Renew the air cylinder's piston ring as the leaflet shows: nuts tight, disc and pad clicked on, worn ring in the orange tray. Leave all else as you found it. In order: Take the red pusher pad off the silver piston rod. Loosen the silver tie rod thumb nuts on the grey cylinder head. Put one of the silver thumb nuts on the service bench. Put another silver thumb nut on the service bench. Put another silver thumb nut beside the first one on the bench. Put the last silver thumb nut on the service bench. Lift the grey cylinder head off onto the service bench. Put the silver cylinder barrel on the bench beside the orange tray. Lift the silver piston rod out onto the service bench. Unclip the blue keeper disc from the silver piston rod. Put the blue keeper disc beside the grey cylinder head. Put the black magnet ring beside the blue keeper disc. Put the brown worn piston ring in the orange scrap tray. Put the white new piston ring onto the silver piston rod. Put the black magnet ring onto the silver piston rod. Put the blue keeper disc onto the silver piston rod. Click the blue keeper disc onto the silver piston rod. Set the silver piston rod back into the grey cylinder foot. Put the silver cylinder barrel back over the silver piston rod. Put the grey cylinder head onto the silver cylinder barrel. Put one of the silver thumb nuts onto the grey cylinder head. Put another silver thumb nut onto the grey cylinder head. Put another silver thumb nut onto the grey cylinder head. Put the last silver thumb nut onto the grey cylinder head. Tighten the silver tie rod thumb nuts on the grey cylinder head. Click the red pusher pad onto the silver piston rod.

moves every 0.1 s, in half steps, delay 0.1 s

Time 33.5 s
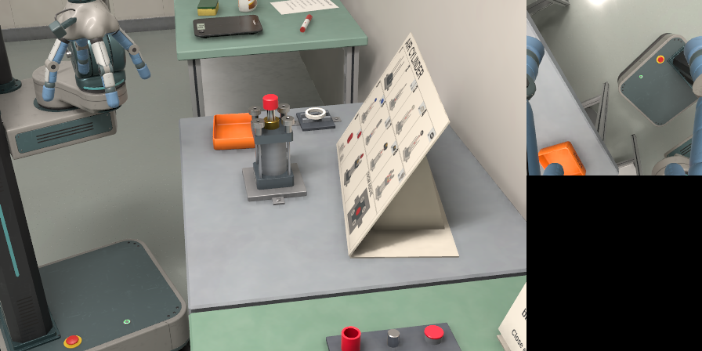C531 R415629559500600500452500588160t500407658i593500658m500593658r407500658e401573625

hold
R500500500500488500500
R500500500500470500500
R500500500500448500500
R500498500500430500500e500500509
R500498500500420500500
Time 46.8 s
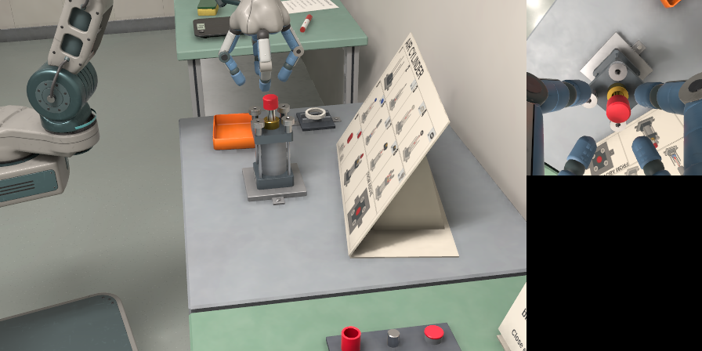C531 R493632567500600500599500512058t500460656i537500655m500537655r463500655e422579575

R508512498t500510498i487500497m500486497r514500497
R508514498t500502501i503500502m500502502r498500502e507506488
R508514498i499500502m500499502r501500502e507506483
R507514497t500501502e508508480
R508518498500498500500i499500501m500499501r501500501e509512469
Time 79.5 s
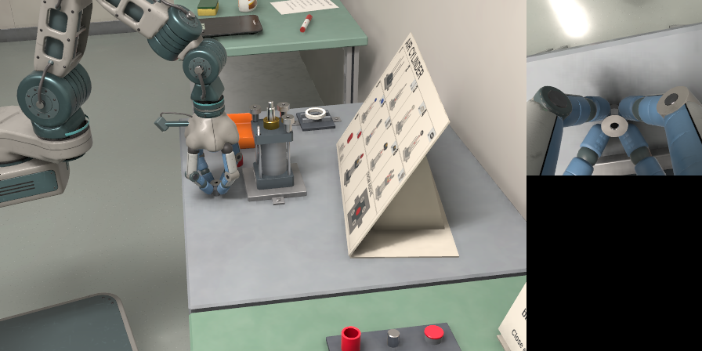C531 R467685557500600500575500567020t500481657i520500657m500520658r480500657e411576568

Rt500497500
Rt500497500i503500500m500503500r497500500
R500496500t500497500i503500500m500503500r497500500
R500478500t500497501m500503501r497500501
R500456500
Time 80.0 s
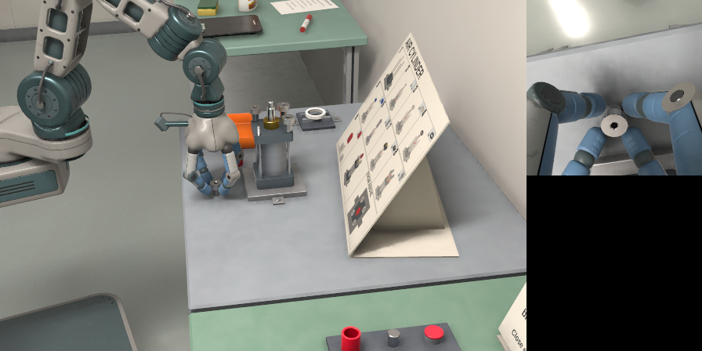C531 R467685557500600500575500567030t500476656i525500657m500525657r475500657e411576568

R500428500500512500500i501500501
R502410499500524500500
R511404495500530500500
R522406490501532502500
R539414479501532502500
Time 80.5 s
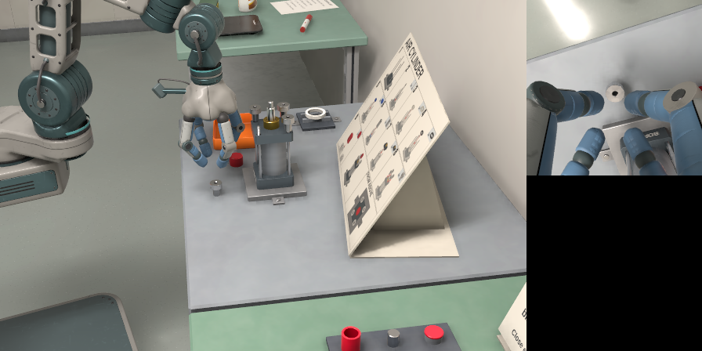C531 R468666556501600500583499555034t500474657i527500658m500527658r473500658e402573571

R554422469501532502500
R563426465501530502500
R565430469500530500500
R566440481500532500500
R569454500500532500500
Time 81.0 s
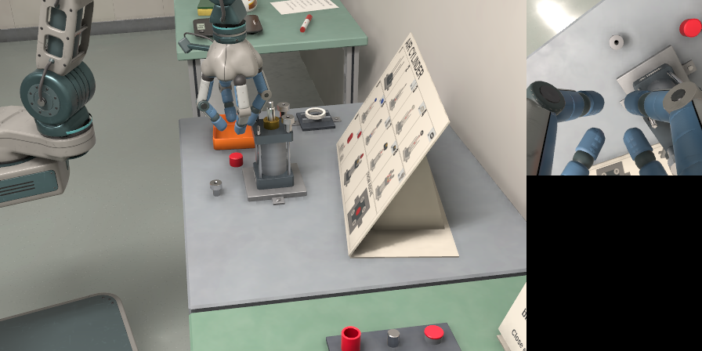C531 R481645549500600500595500530034t500474657i527500658m500527658r473500658e412576569

R577476530500530500500
R579494553500530500500
R572504556499528498500
R556510546499522498500
R532522525499516498500
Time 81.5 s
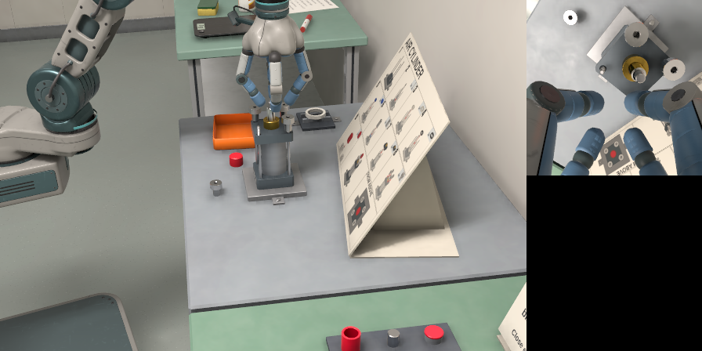C531 R500638556500600500600500503034t500474657i526500658m500527658r473500658e430585572

R513536509500508500500
R503546501
R501548502i498500500m500499500r501500500
R501536502499500498500t500504498i492500497m500493497r507500497
R500520500t500504500i495500500m500495500r505500500
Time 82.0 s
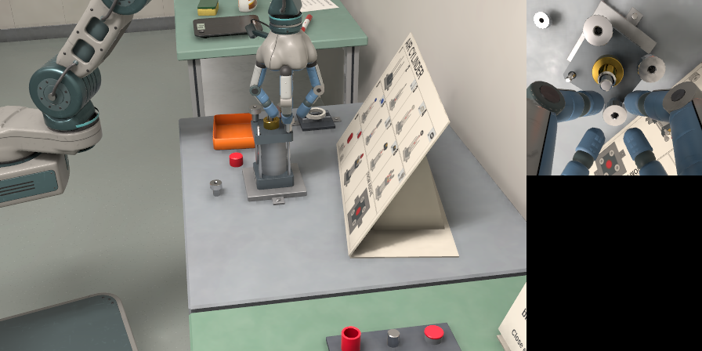C531 R504648559499600500600501495034t500474657i526500658m500527658r473500658e434587573

R500508500i495500500m500496500r504500500
Rt500502501i497500501m500498501r502500501
Rt500504500i497500500m500496500r504500500
R500500500t500504500i500500499m500496500r504500500
Rt500505497i491500495m500492496r508500496
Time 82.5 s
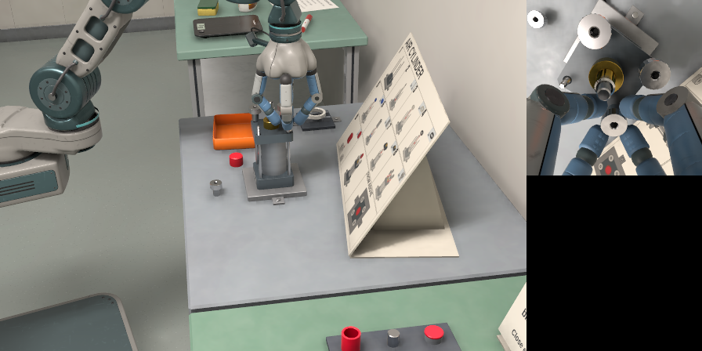C531 R504651559500600500600500495023t500478657i520500658m500521657r479500657e433586573

Rt500510494i481500490m500483490r517500490
Rt500511493i479500489m500481489r519500489
R501498502500496500500t500511494i479500489m500480489r520500489
R500498500500492500500t500513494i476500487m500478488r522500488
R500498500500484500500t500514492i474500484m500475485r525500485
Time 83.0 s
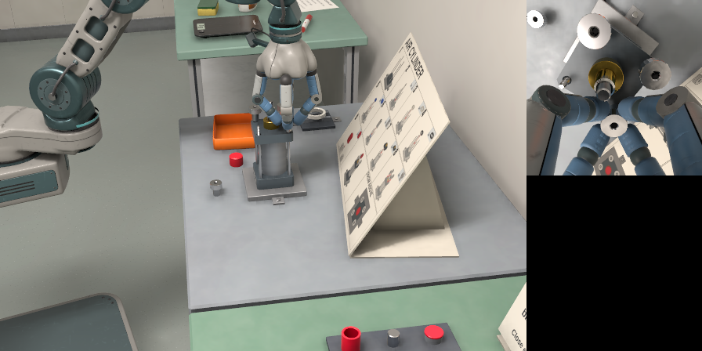C531 R504651559500600500600500495018t500481656i518500656m500519656r481500656e433587573

R500496500500478500500t500515492i473500484m500474484r526500484
R500496500500476500500
R500494500500476500500
R500492500500476500500
R500490500500480500500
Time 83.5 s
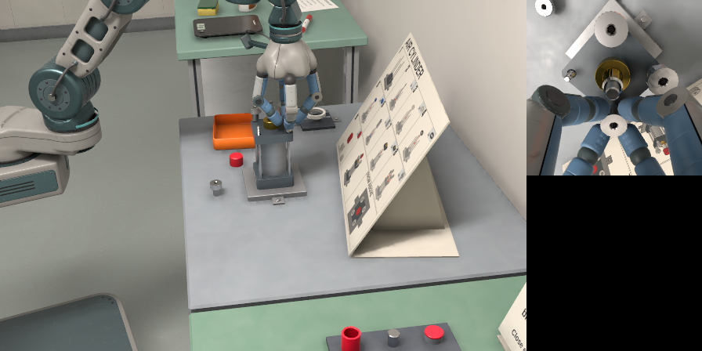C531 R504651559500600500599500512018t500481656i518500657m500519656r481500656e433587573

R498492501500482500500
R498488501500482500500
R499482498500484500500
R499478498500488500500
R500478496500490500500
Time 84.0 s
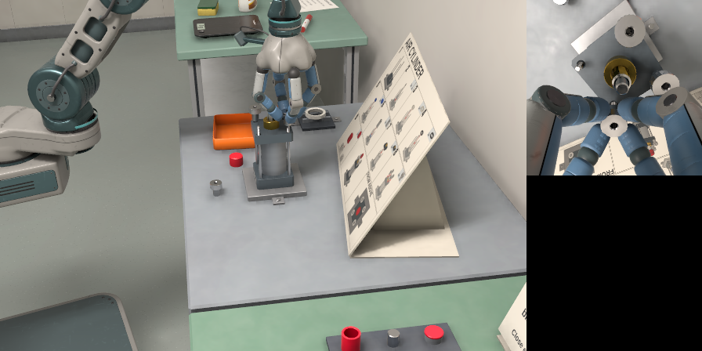C531 R504647559500600500596500529018t500481655i518500656m500518656r481500656e433587572

R501482488500492500500
R502498468501492502500
R506520444500488500500
R498538428500484500500
R483548424500480500500
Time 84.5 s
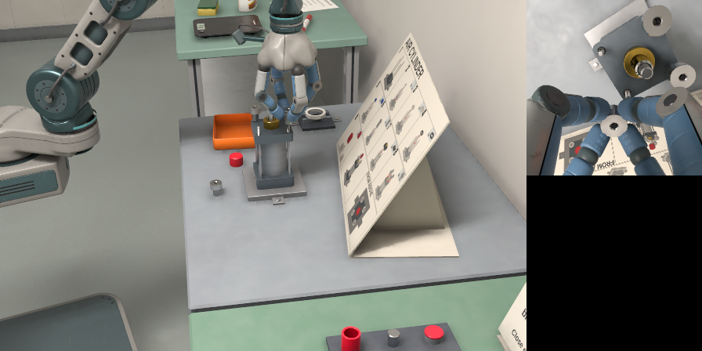C531 R505646553500600500592500538018t500481655i518500656m500518656r481500656e435589568

R461550434500478500500
R439550452500480500500
R431556471499480498500
R435568485497478499500
R454582491498478501500
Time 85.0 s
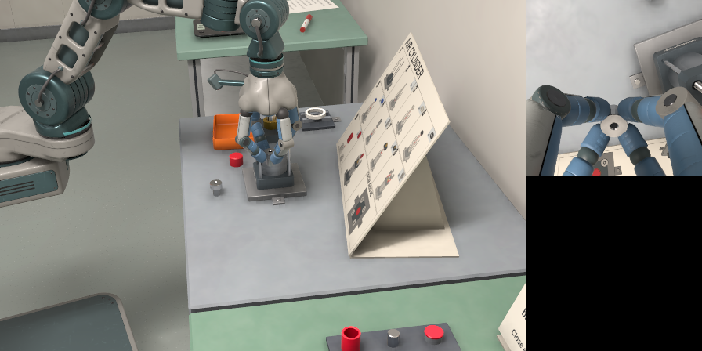C531 R493660538500600500584499555018t500481655i518500656m500518656r481500656e426584561

R478590495501480502500
R493584499501486502500
R500566500500492500500
R501544502
R500526500
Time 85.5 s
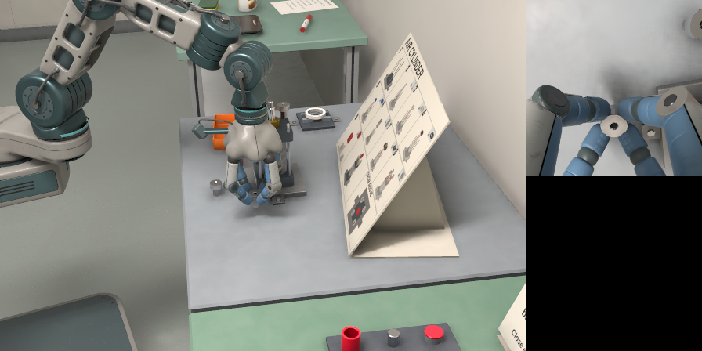C531 R487681537500600500574500567018t500481655i518500656m500518656r481500656e426585559

R500514500t500507497i486500493m500486493r514500493
Rt500499500i501500500m500501500r501500500
R500502500t500498500i502500500m500502500r498500500
Rt500496500i504500500m500504500r496500500
hold
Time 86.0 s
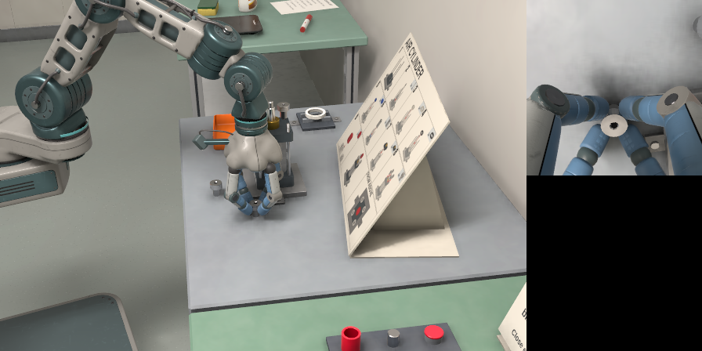C531 R487685537500600500574500567022t500479656i520500657m500520657r480500657e427586558

hold
Ri503500500m500503500r497500500
R500496500t500498501i504500500m500503500
R500478500t500497502m500503501r497500501
R498458501500502500500i503500501m500503501
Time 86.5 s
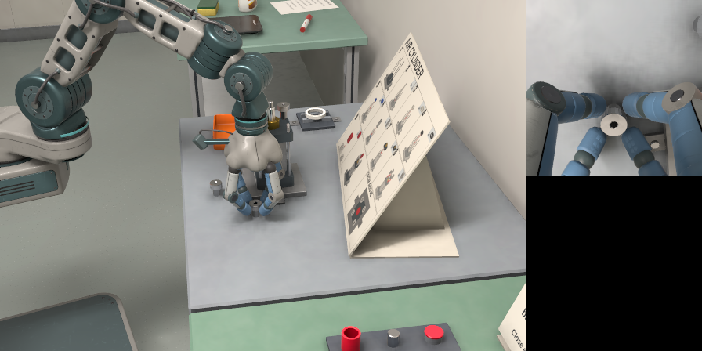C531 R487685537500600500574500567029t500476656i525500657m500525656r475500656e427586558

R495446504500508500500t500498501r498500501
R493440508500514500500
R487430520500522500500
R479420530500530500500e459472522
R473416540501532502500e455472526
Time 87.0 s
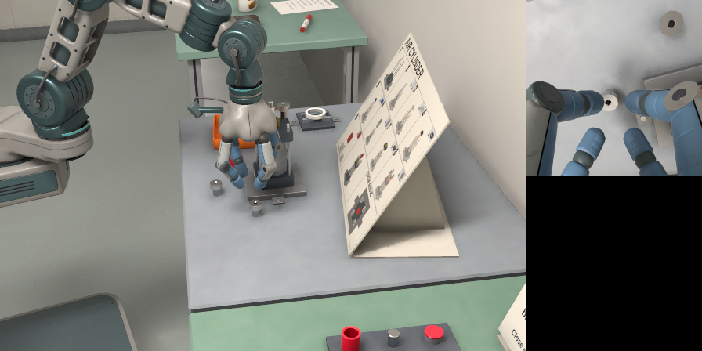C531 R485668540501600500582499557034t500473658i527500658m500527657r474500657e421581562

R470414543501532502500e455476531
R473416546501532502500e458482533
R478418551501534502500e466486532
R487428555501536502500
R500440560501536502500
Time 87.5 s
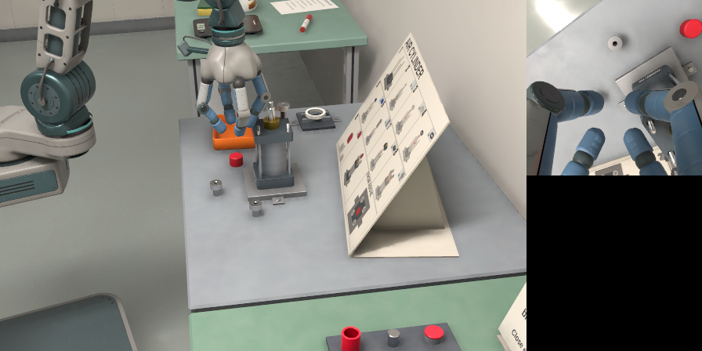C531 R479646552501600500596499529034t500473658i527500658m500527657r473500657e409575570

R520460568501534502500
R538478573501532502500
R542494569501528502500
R538506555500524500500
R521522530500516500500
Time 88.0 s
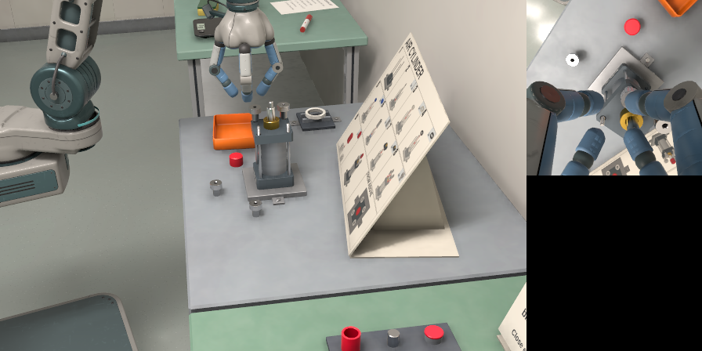C531 R486639569500600500600500500034t500473658i527500658m500527657r473500657e414575578

R508536512
R503544501
R500546500501500497500t500501500i499500500
R500536500t500505498i493500497m500494498r506500498
R499520498t500505500i495500500m500496500r505500500
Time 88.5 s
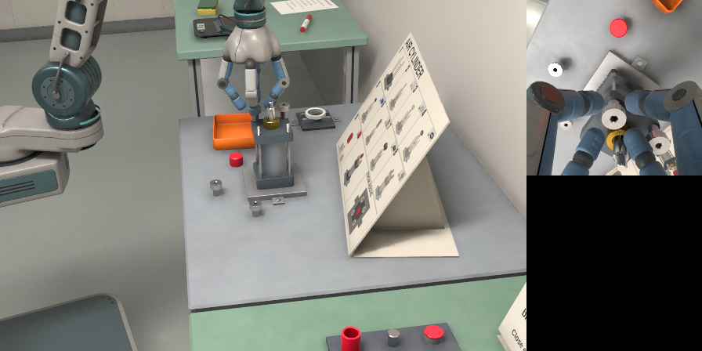C531 R488649572500600500600500495034t500474658i527500658m500527657r474500657e416576580

R500508500500500500500t500505500i495500500m500496500
R500504500t500503501m500497501r503500501
R499502503t500504500i496500500m500496500r504500500
Rm500496500r504500500
Rt500504498i493500497m500494497r507500497
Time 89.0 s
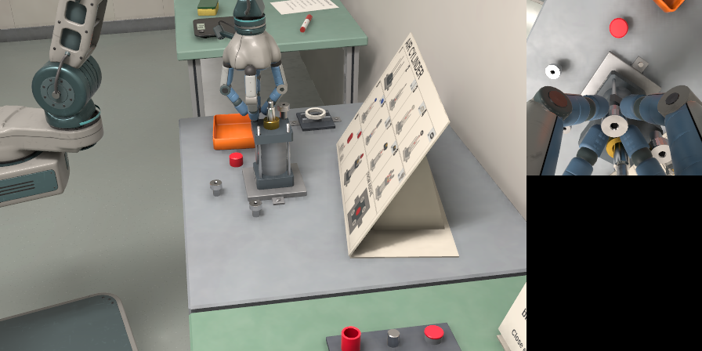C531 R488651572500600500600500495022t500480658i521500657m500521657r479500658e417576580

R500500500t500511494i483500491m500483491r517500491
Rt500516491i476500486m500476486r525500485
R500500500500498500500t500514492i479500488m500479488r522500487
R500498500500492500500t500510495i484500491m500484491r517500491
R500498500500486500500t500510495i483500491m500483491r518500490
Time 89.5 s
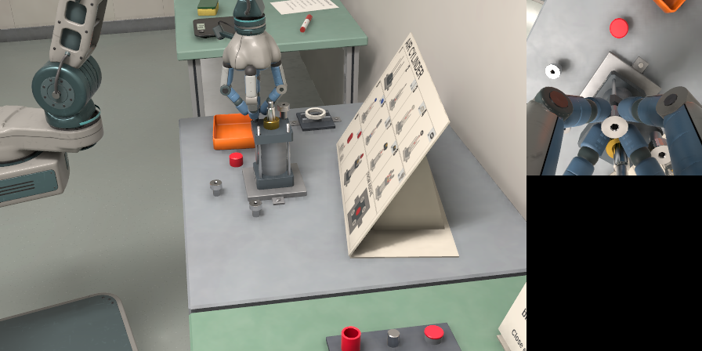C531 R488651572500600500600500496017t500482656i518500656m500519656r481500656e417576580

R500498500500480500500
R500496500500476500500
R500496500500476500500t500512494i481500489m500481489r520500489
R500494500500480500500t500511495i482500491m500482491r518500490
R500494500500482500500
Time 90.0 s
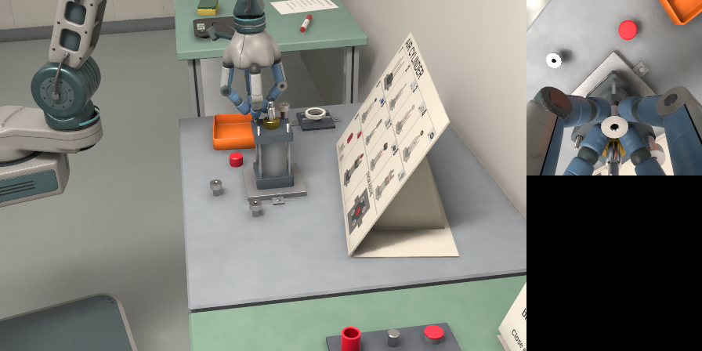C531 R488650572500600500599500515018t500482656i518500656m500519656r481500657e416576580

R500492500500484500500
R500488500500482500500i482500490m500482490
R500480500500482500500
R500476500500488500500t500513493i479500488m500479488r521500488
R495478498500492500500t500515492i477500486m500477486r524500486
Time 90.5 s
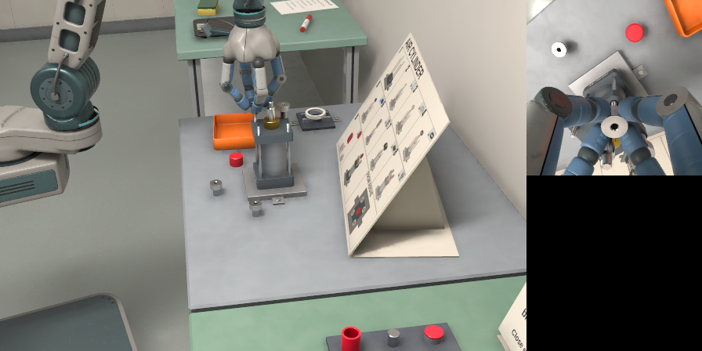C531 R488647572500600500595500531018t500482656i518500656m500519656r481500657e416576579

R483484497500492500500t500511494i482500490m500482490r518500489
R464500495500488500500r518500490
R439520494500482500500
R427542491500478500500t500512494i481500489m500481489r520500489
R427560491500476500500t500514493i478500488m500478488r523500487
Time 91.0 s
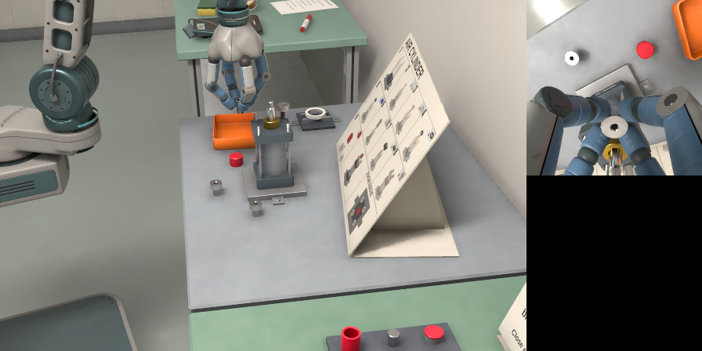C531 R478647571501600500591499542018t500482656i518500656m500519656r481500656e409574578

R445578491499476503500t500515492i476500486m500476486r525500485
R466592494499474503500t500516491i475500484m500475484r527500483
R484600499500476500500
R494600501500476500500r526500484
R498588501500482500500
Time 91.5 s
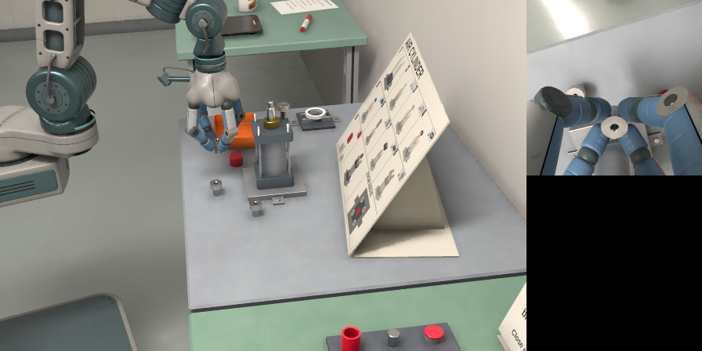C531 R468671570500600500579500561017t500482656i518500656m500519656r482500656e402573576

R501570502500490500500
R500546500
R499526498
R501512497t500508496i487500493m500487493r514500493
R502506499t500501500i499500500m500501500r501500500
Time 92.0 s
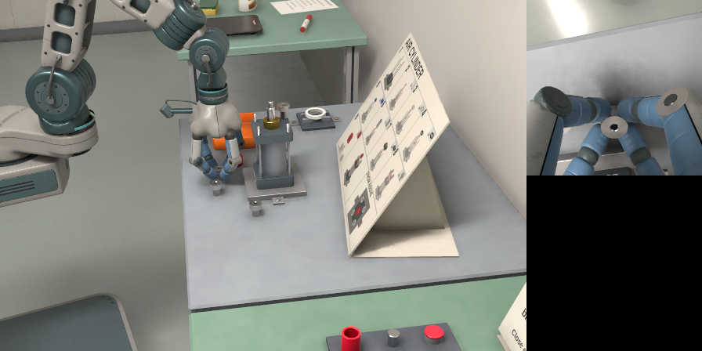C531 R468685570500600500574500567017t500482656i518500656m500519656r482500656e411575575

Rt500498500i502500500m500502500r498500500
Rt500496500i504500500m500504500r496500500
Rt500496499i504500499r496500499
Rt500497500
Rt500497500i503500500m500502500r497500500
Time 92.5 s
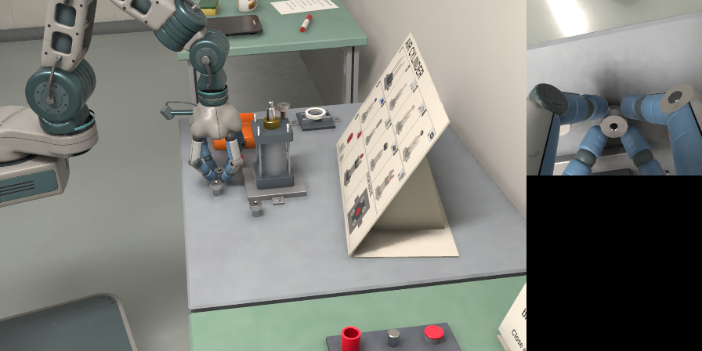C531 R468685570500600500575500567026t500478656i522500656m500523656r477500656e412575575

R500496500t500497501i503500501m500502501r497500501
R500476500t500497501i503500501m500503501
R500452500r498500501
R504438505500508500500t500498501i502500501
R511432513500520500500
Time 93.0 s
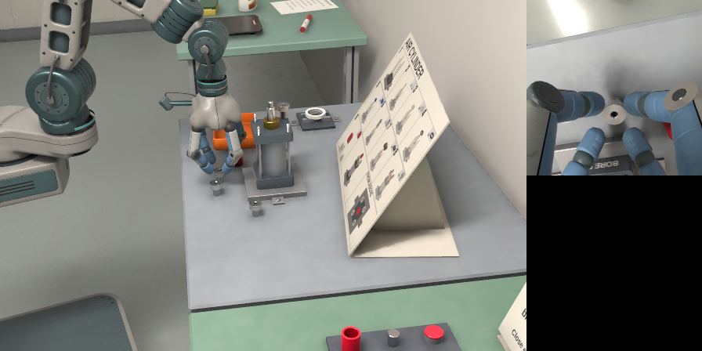C531 R468678570500600500575500566032t500474657i526500657m500526657r474500657e408574575

R525422524500528500500
R534410533500534500500
R541404538501536502500e508500516
R545404538501536502500
R551412533500538500500
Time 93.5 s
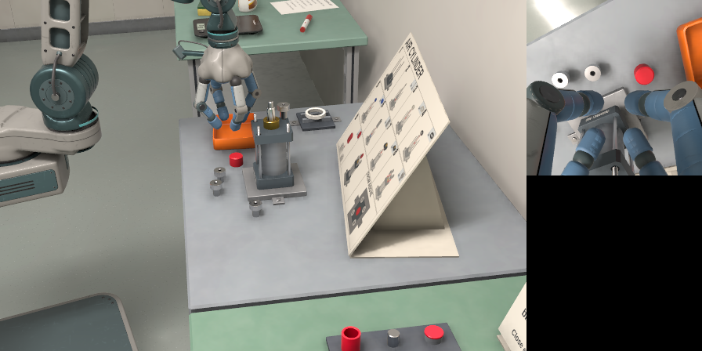C531 R476656577500600500590500543034t500473657i527500657m500526657r474500657e405573580

R558420523500540500500
R570438506500540500500
R579456488500538500500
R582480472500534500500
R576500465500530500500
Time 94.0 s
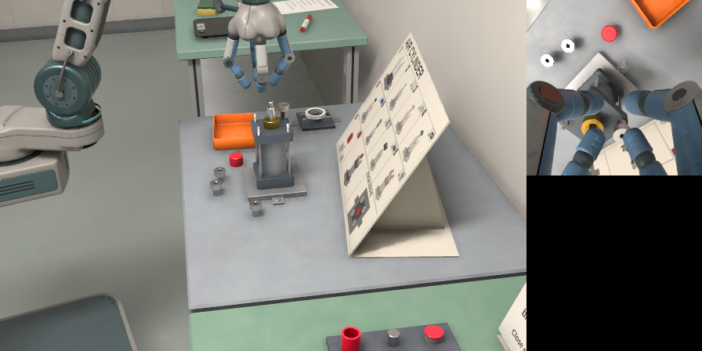C531 R493638579500600500600500509034t500473657i527500657m500526657r474500657e419577583

R553520472500522500500
R526536485499512498500
R507548497
R500552500
R500540500t500505498i493500497m500493497r507500497
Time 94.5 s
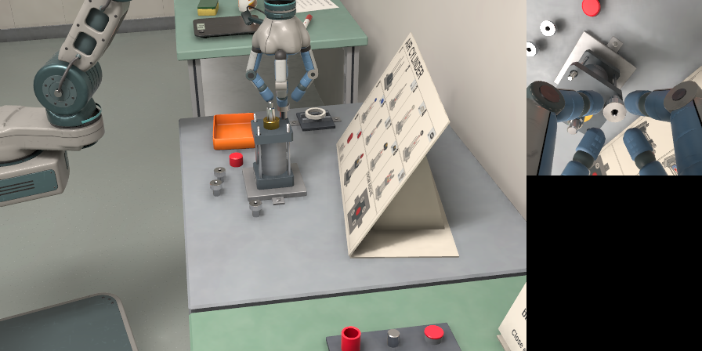C531 R502646574500600500600500495034t500473657i527500657m500526657r474500657e431583581

R500522500t500505500i496500500m500496500r504500500
R500510500i496500500
Rt500503501i498500502m500499502r502500502
R502502499t500504500i497500501m500497501r503500501
Rt500504500i496500500m500496500r504500500
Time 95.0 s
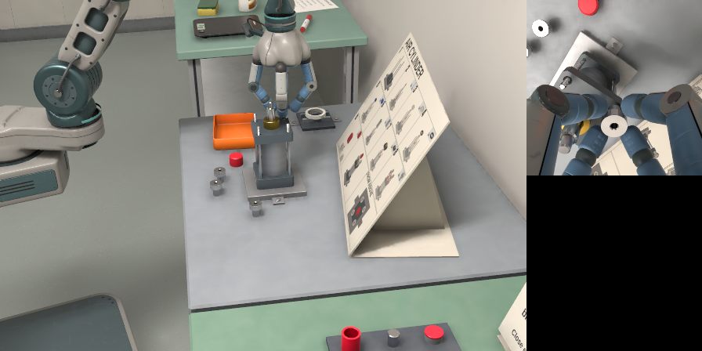C531 R502651574500600500600500495024t500479657i522500657m500522657r478500658e430583581

Rt500503498i495500497m500495497r506500497
R500500500t500508495i487500493m500488493r513500493
Rt500512493i482500490m500482490r518500490
R500498500500498500500r518500490
R500496500500492500500i482500491m500482491r519500490
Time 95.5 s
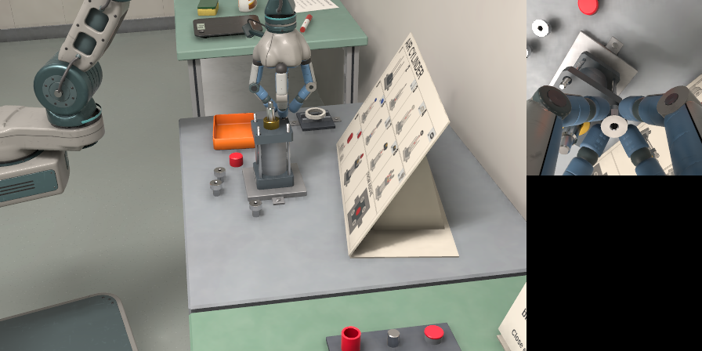C531 R502651574500600500600500496019t500481656i519500656m500520656r480500657e430583581

R500496500500486500500
R500496500500480500500
R500494500500478500500
R500496500500478500500
R500496500500478500500
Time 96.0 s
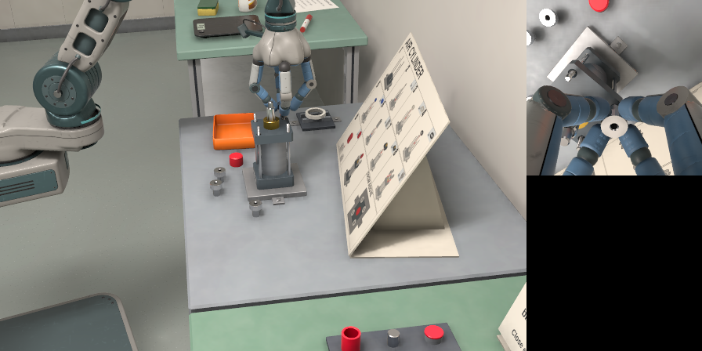C531 R502650574500600500599500511019t500481656i519500656m500519656r481500657e430583581

R498496501500482500500
R498492501500482500500t500512494i481500490m500481490r520500489
R500486500500482500500i482500491m500482491r519500490
R500480500500484500500
R500476500501488502500t500511495
